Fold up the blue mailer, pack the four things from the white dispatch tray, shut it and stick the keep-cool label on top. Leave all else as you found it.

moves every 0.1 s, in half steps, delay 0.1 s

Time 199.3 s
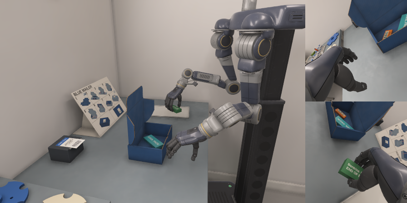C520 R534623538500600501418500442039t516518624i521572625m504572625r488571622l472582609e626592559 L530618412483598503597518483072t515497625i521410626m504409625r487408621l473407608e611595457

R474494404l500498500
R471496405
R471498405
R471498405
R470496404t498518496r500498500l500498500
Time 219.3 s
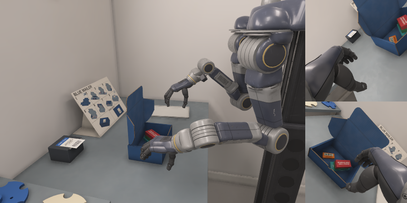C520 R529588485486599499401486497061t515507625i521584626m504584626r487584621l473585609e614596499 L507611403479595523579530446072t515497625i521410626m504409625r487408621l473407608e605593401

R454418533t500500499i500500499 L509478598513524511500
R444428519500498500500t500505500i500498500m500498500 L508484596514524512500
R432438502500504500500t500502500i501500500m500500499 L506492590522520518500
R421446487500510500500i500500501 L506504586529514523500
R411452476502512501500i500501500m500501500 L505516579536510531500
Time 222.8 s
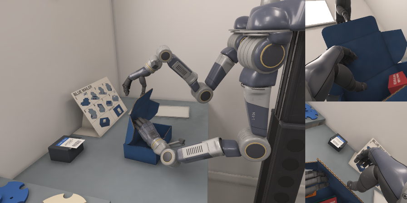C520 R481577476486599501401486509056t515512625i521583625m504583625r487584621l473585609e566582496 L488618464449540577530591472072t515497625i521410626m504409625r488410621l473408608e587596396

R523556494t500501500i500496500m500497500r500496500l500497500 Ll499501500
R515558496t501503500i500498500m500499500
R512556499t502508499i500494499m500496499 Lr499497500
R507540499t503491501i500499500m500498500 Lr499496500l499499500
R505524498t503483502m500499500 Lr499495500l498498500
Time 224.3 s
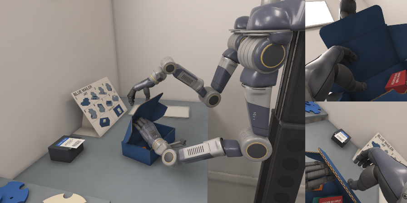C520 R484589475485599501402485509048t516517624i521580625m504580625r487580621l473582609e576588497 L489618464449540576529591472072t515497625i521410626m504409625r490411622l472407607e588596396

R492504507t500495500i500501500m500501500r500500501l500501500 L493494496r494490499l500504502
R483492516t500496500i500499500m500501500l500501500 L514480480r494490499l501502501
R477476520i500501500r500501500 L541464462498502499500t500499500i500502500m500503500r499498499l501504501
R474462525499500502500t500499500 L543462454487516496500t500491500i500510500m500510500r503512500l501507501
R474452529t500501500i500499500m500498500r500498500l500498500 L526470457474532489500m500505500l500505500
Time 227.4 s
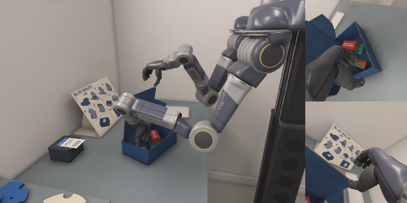C520 R499564491475590536421459547047t515516624i521577625m504578625r487578622l473580609e572586495 L489621443489599498452493413046t515484625i521422626m504422625r487422621l473420609e545586393

R506546505496522494500t500505500i500495500m500495500r500495500l500495500 L491544500500522500500t500494500i500507500m500505500r500505500l500504500
R502552505497516496500m500495500r500495500l500495500 L494556499500516500500m500505500l500504500
R497544505t500504500i500495500m500495500r500494500l500495500 L498558499t500495500i500505500m500505500r500505500l500504500
R500526504t500504500i500496500m500496500l500496500 L504536500t500499500m500502500r500505500l500505500
Rt500504500i500496500l500497500 Lt500491498i500507498m500503499l500505500
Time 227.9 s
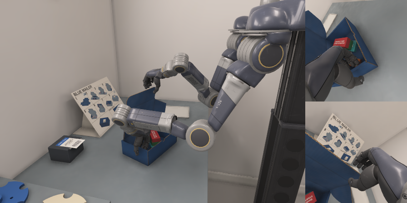C520 R499575492481591536426463556036t515521624i521572625m504571625r487571622l473574609e576588495 L487634443489599499443493418033t515478625i521430626m504429625r487428621l473425609e543585394

Rt500501500i500501500m500499500 Lt500497500i500501500m500502500l500502500
Rt501506499i500497499m500497499r500495500l500494500 Lt500493499i500505499m500502500r500507500l500507500
R500498500t500502500i500497500m500496500r500496500l500497500 Lt500500501i500501501m500502501r500503500l500503500
Rt500504500m500495500r500494500l500495500 Lt500497500i500505500m500505500r500505500l500505500
Rt500502501i500497501m500496501r500494500l500495500 L502500501t499497500i501504500m500505500r500505500l500505500
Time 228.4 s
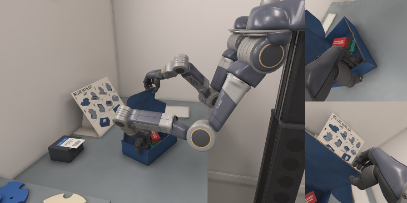C520 R499575492481591536426463556025t515526624i521567625m504566625r487565622l472568609e577588495 L487634443489599500443493418023t515472624i520436626m504433626r487435621l473432609e544585394

Rt500503500i500496500m500495500r500494500 Lt500496500i501506500m500506500
Rt500504500i500495500m500495500r500494500l500495500 Lt500496500i500505500m500505500r500505500l500505500
Rt500505500i500494500m500494500r500494500l500495500 Lt500497500i500505500m500505500r500505500l500505500
Ri500495500m500495500r500494500l500495500 Lt500496500i500506500m500506500r500505500l500505500
Rt500504500i500495500m500494500r500494499l500495500 Lt500496500i500502500m500506500r500505500l500506500
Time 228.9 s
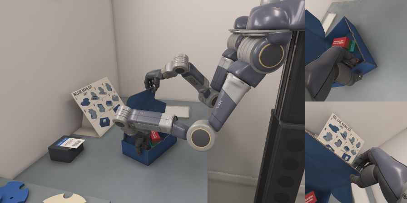C520 R499575492481591536426463556012t515532624i521560626m504558626r487556622l472560609e577588495 L487634443489599500443493418010t515467624i521443626m504441626r487442622l473440609e544585394

Rt500505500i500494500m500494500r500495499l500495500 Lt500496500i500500499m500506499r501500500l500506500
Rt500505500i500495500m500494500l500495500 Lt500497499i499504499m500502499r500501500l500506500
Rt499505500i500494500l500496500 Lt501484494i499511496m500504497r501503499
Rt500507498i500496499m500498499l500495500 Lt503471487i499518493m500508496r500504498
Rt502520492i499490496m500495497r501497499 Lt504465482i499520491m501510495r501505498l501503499
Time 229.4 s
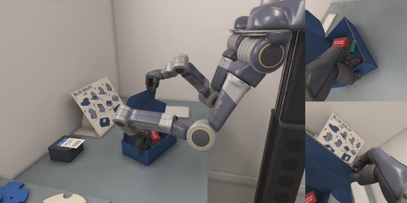C520 R499575492481591536426463556001t515536625i521552626m504552626r487552622l472553609e577588495 L487634443489599500442493418005t515465624i521446625m504444625r488444622l472446610e544585394

Rt504531484i499485492m501492494r501495498 Lm501509496l501504499
Rt504533482i499485491m501490494r501494497 Lt504466483
Rt504533483i498484492m501489494l500498500 L503498499500496500500
R499496502500492500500r501493497 L512498499500490500500i501520491l502504498
R494496504499484502500t504532484 L521498497500482500500
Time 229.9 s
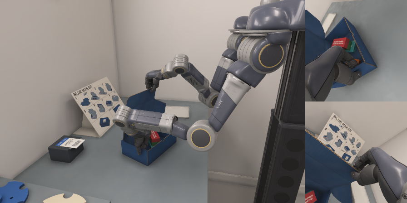C520 R498575492480591536424463553000t515539623i521551624m504552625r487552622l472549609e577588496 L488634443489599499445493417004t514465624i519446625m505445625r488445621l471446610e545586393

R494498504499480502500 L526498497500478500500
R496498503500480500500 L528498498500478500500
R495498502500480500500 L527498500500478500500i498518491l502503499
R492498503499480502500 L526498502500478500500
R493498501499482502500 L526498502500478500500
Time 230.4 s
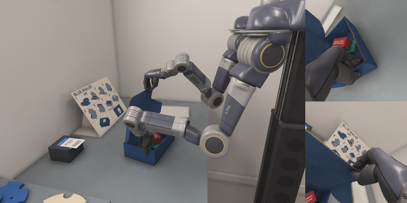C520 R495575493474591531415463537000t515539623i521551625m504551625r487552622l472549609e581590498 L495634442489599497462493408004t516465624i525447625m505446625r488445621l473446610e556591393

R493498501499482502500 L528498503500478500500i495517492
R494498499500480500500 L528498503500480500500
R496498500500482500500 L525498504500482500500
R497498501499490502500 L515498501500488500500
Li503519492m500507497r500503499
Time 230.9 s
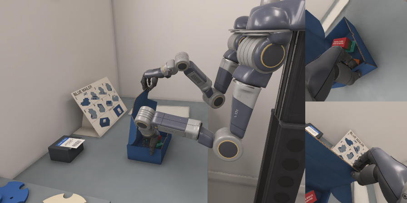C520 R493575493469591526410463523000t515539624i521551625m504551625r487552622l472549609e584591500 L501634443490599495477493403004t515465624i516447625m505446625r488445621l472446610e566594393

hold
L502500501500498500500
hold
R506498501502502505500r502492496 L503500499
R514504498505502521500 L503504499
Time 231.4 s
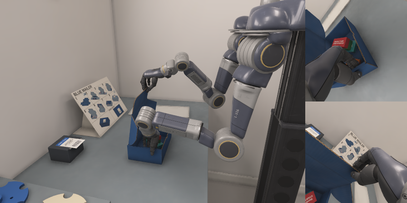C520 R493575492468591526411461523000t515539624i521551624m504551625r487552622l472549609e584591500 L501634443490599495478493403004t515465624i521447626m504445625r488445621l473446610e566594393

R525510495509502536500 L502508501
R530512493510502543500 L503508499
R528516494509502545500 Li499517492l500503499
R522520496511502541500
R517526497510502538500
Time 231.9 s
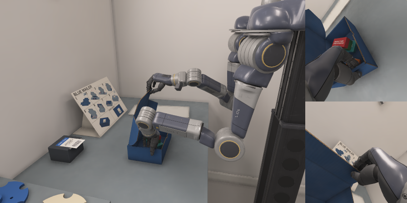C520 R499577491437570535431430518000t515539623i521551625m504552626r488554622l472549609e612596500 L501634443490599495478493403004t515465624i519447625m504446625r488445621l472446610e566594393

R514532498509502536500
R512536499508500533500t505530485m501487494r501490495
R504540500506500532500
R499544502507502530500
R496544503505502530500
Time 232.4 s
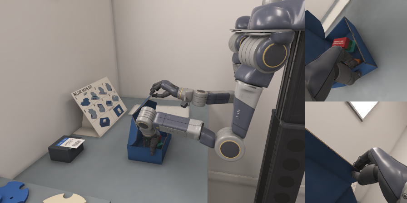C520 R501582490419543540458410511000t516540623i521552625m505552626r488553622l472549609e625594500 L501634443490599495478493403004t515465624i519447625m504446625r488445621l472446610e566594393

R497536501504500527500
R498522499503498517500
hold
hold
hold
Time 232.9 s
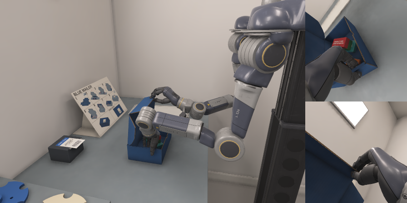C520 R501586490414530540471405507000t516540623i521551625m505552626r488552621l472549609e625594501 L501634443490599495478493403004t515465624i519447625m504446625r488445621l472446610e566594393

R496522500501502507500
R494534499504502518500
R492538498505500521500t505530485m500487493r500494497
R490538497504500520500
R490536497504498520500
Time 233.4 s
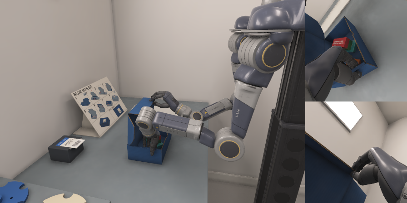C520 R500592491411515542485401503000t516539624i521551625m506551626r488550620l472549609e619595501 L501634443490599495478493403004t515465624i519447625m504446625r488445621l472446610e566594393

R490532497504498520500
R488530501503500517500t504532484r501498499 Lt504465482i501519491m500506497l501503499
R486528502502500514500
R485530504503500513500
R485530504504502511500
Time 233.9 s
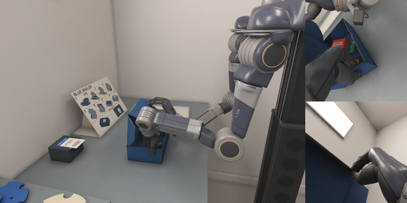C520 R498596490409497542503400500000t517538624i521552625m506552626r488549619l472549609e610596500 L501634443490599495478493403003t515465624i518446625m504446625r488446621l472448609e566594393

Rm499486492r500499500
hold
R506500501495500484500
R513486500494500472500
R519478498493500470500
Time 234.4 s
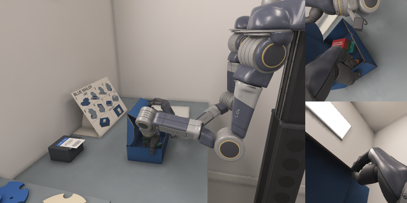C520 R497596491409497542503400499000t517539624i521552625m506552626r488549620l472549609e606596500 L501634443490599495478493403003t515465624i518446625m504446625r488446621l472448609e566594393

R519474498491500469500
R516472499491500469500
R511470501493500470500
R508470502493502470500 Lt503466483i501520491m501505498r500502499
R506470501490502470500
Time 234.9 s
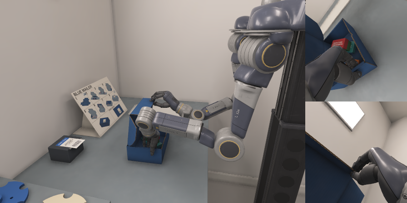C520 R501589490413528541472404506000t517539624i521551625m506551625r488550620l472549609e624595501 L501634443490599495478493403003t515464624i519446625m504446625r488446621l472448609e566594393

R506470501490500470500
R506470501492500471500t503525489i498488494m499490494 Li498517493m500506498
R504480500495500484500t501509497i499496498m499497498r500499500 Li498516493l500503499
Rt500499500i501501500m501501500r500500499l500501500 Li499517492
Rt501498500i502503500m502502500r500501500l500503500 Li501520490
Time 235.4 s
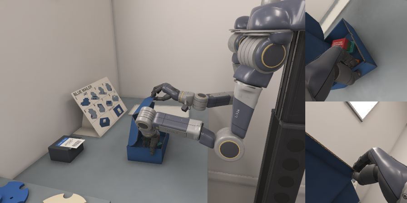C520 R502584489420546539454412512000t516537624i521551624m505552626r488551621l472549609e626594500 L500634443490599495478493403003t515464624i524446626m504445625r487445621l472448609e566594393

Rt501497500i501504500m501503500r500503500l500504500 Li496514494l501503499
R502500501500500500500t500497500i500505500m501504500r500504500l499505500 Li495512495r500501500
Rt499490500i500511501m500512500r500513500l500514500 Li498517492l502503499
Rt499493500i500510501m499511500
Rt499495500i500508501m498509500r500510501l500510500
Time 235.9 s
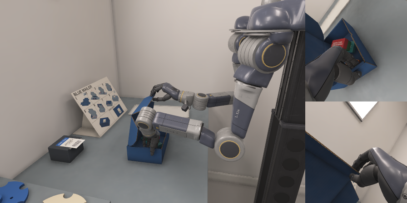C520 R502584490420546539455412512019t516529624i522562625m506562625r488562621l472562609e626594500 L501634442490599495478493403004t514464624i518446625m504445625r487445622l472448609e566594393

Rl501507500 Li501521490r500503499
Li502522490
Ri499501500
Rl500501500 L502506501i499517492
hold
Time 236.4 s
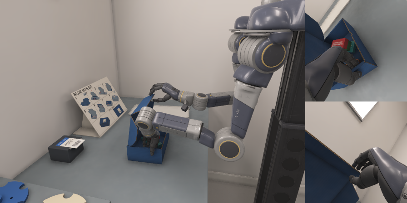C520 R502584490420546539455412512024t515527624i521566625m504566626r488566622l473568609e626594500 L500634443490599495478493403003t516465624i523446626m504446625r487446621l473448609e566594393

Li497515494
Li494511496
R505498498t500496500i500504500m500504500r500504500l500504500
R518492496499500497500t500488500i500512500m500512500r500511500l500512500 Li496516493
R530482495497500492500t500484500i500516500m500515500r500515500l500514500
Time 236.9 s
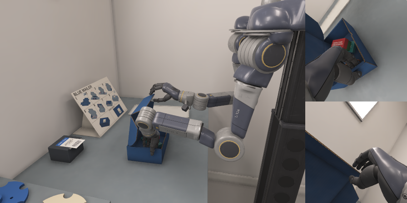C520 R504583489421547539454412512031t515524625i521570625m504570626r488570622l473573610e627594501 L501634442490599495478493403004t515464624i523445626m504445626r487445622l472447609e566594393

R529472492495498484500m500513500r500512500
R518464491492496476500r500508500l500506500 Li497517492
R496456494488494470500r500503500l500504500
R474452494487492464500
R462458492485488459500 Li498519491l503504498
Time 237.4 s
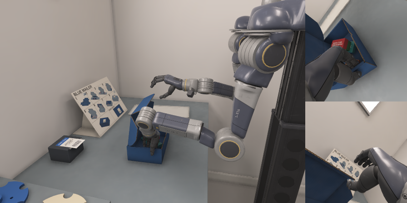C520 R505574487433568530434427518057t515511624i521582625m504583626r487583622l472586609e618595501 L501634442490599495478493403004t514464624i521445626m504445626r487445622l472448609e566594393

R455466491483486453500
R452480489482484451500 Li498518492
R448500487481486448500e351462512 Li495514494m501506497l502502499
R447514489481490448500
R447520494482490451500
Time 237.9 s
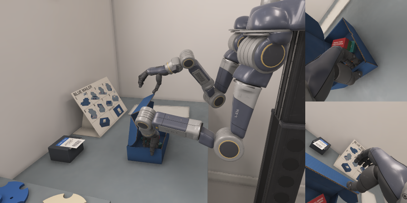C520 R494571484465593512409463517057t515511624i521582625m504583626r487583622l473586609e584591502 L500634443490599495478493403004t517465624i526446626m504445625r487446621l474448609e566594393

R461516494485492463500 Li495516493
R482508496491496482500 Li496518492m500507496r501503499
R498502499
Li499520491
Li502522490l501502499
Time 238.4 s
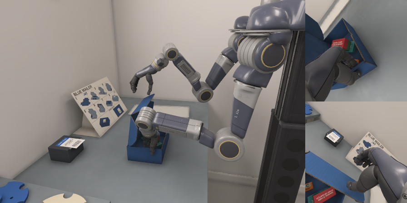C520 R488574483487599502402486515057t515511624i521582625m504583626r487583622l473586609e568583503 L501635442490599495478493403004t515464624i519445626m504445625r487445622l473447609e566594393

R497502483
R493506452 Li497517492m501507497
R493512434500498500500 Li499519491
R496514437
R505518455 Li501521491r500504499
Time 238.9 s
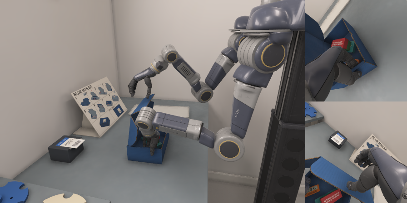C520 R486577471487599502402487514057t515511624i521582625m504583626r487583622l473586609e567582499 L501635442490599495478493403004t515464624i518445626m504445625r487445622l472447609e566594393

R517524479 Li502522490l501502499
R528526494499498502500
R533526496 Li501521490
R533528496500500500500t499500500 Lt502467484i500520491r501504498
R527534496t499499500
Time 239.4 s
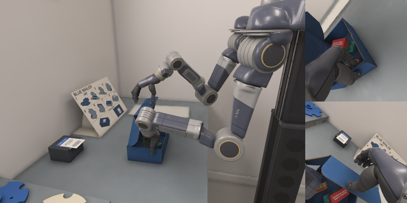C520 R493584467486599502402486514056t516511624i521582625m504583626r487583622l473586609e574587499 L501635443490599495478493403004t515464624i519446626m504445625r487446622l472447609e566594393

R513536497
R495534502
R487526504
hold
hold
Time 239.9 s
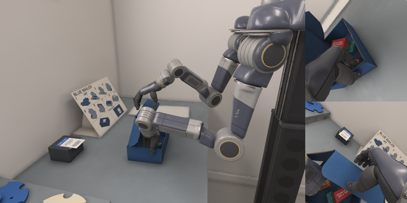C520 R492591467486599502402486514058t515510624i521582625m504583626r487583622l473586609e578589499 L501635443490599495478493403004t515464624i519446626m504445625r487446622l472447609e566594393

hold
R481508506t500505500i500496500m500495500r500496500l500496500 Ll500502500
R462516510t500509500i500492500m500491500r500491500l500492500
R467516508t500512500i500489500m500489500r500489500l500489500
R481516506t500511500i500495500m500495500r500495500l500496500
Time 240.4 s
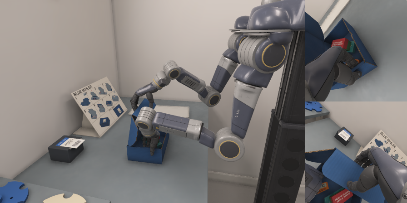C520 R487593468487599502402487514050t515513625i521578625m504577626r487578622l473580610e576588499 L501635443490599495478493403004t515464624i519446626m504445625r487446622l472447609e566594393

R491516504t500505499m500499499r500495500l500495500
R494516504t501518496i500492498m500497498 Li500520490l501503499
R494514504t502530491i500485496m500493497
R495514502t502528492m500493498r500495499
R496512503t501520495i500485497m500491499l500498500 Lt501467484i498518492
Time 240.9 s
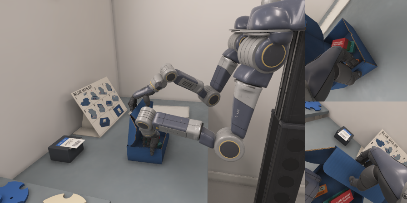C520 R484597469486599502402486514021t516533621i521568624m504569623r487570622l473573610e576588500 L500635443490599495478493403004t515464624i522446626m504445625r487446622l472448609e566594393

R496510503i499485497m500490499r500496499l500493500
R497510501t501511498i499485497m500490499r500497500l500492500 Li497515494l500503499
R497510501t501514496i499484496m500491498l500492500 Li492510496m500506497
R499510502t501517495m500493499r500498500l500494500
R496510503t501518493i500488497m500494499r500497499l500494500 Li495515493l502503499
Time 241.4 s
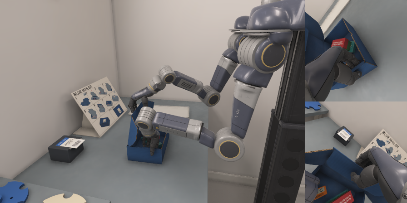C520 R483598469486599502402486514004t516538621i520557622m504557622r487565621l472564610e576588500 L501635442490599495478493403004t514464624i523445626m504445625r487445622l471447609e566594393

R496510503t502518492i500488496m500495499l500495500 Lt503467484i497518492
R496512503t502519492i500487496m500494499r500497500l500496500
R499514502t502520491i500486495m500493498l500497500
Rt501516493i500489496m500495498r500499500
R506512501t500506498i500497499m500499499r500501500l500501500
R509508500t500499500i499501500m500501500r500502500l500503500
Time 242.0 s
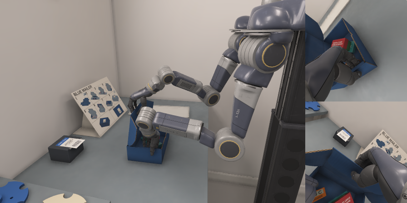C520 R481598470485599501402485514002t516539621i521556623m504556623r487562620l472558610e576588500 L501635442490599495478493403004t515464624i524446626m504445625r487446622l472448609e566594393

R510506498t500498500i499503500m500503500r500504500l500504500
R510502498t500497500i499503500m500504500r500504500l500505500
R510498498t500497500i500504500m500504500r500505500l500505500
R510496498t499496500i500504500m500506500l500507500
R508494497t499484502i501515501m501516501r500512501l500511500 Ll503503499
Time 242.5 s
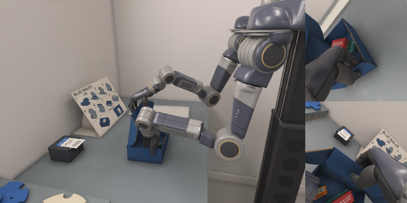C520 R483598469486599502402486514014t516533622i520563624m504562624r487567621l472564610e576588500 L501635442490599495478493403004t515464624i524446626m504445625r487446622l472448609e566594393

R507492499t499476502i501521500m501518501r500513501l499516500
R507488499t499475501i501521500m501516501l501513500
R507486499t499481500i500508500m500506501l500509499
R508486497t500489500i500498501
R507486499t500488499i500501501m499506501r500507500l500508499
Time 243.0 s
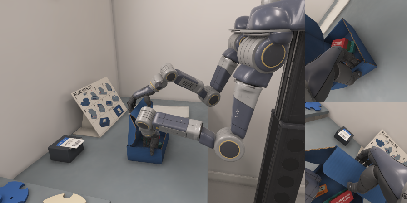C520 R485595469486599502402486514064t515505624i521585625m504582625r487581622l473582609e576588499 L501635442490599495478493403004t515464624i524446626m504445625r487446622l473448609e566594393

R507484499t500490499i500504500r500508500l501506500
R507478499t500493499m500506500
R507462499t500505501 Lt504467483i495519491r501505498
R505448498t500510501
R503462499t500510501
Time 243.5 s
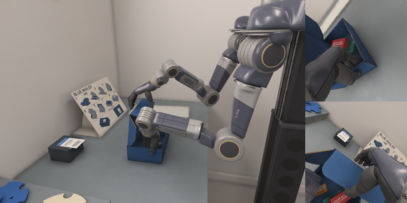C520 R486588468486599502402486514076t515497623i521588625m504588626r487588622l473588609e572586499 L500635443490599495478493403004t515464624i525446626m504445625r487446622l473448609e566594393

R502486501
hold
hold
R493478501t500498501i500503501m500503500r500503500l500502500 Lt502475490i495515493m500504498r501503499l502502499
R486458506 L503504499t500491497i498505498m500502499r500501500l501501500
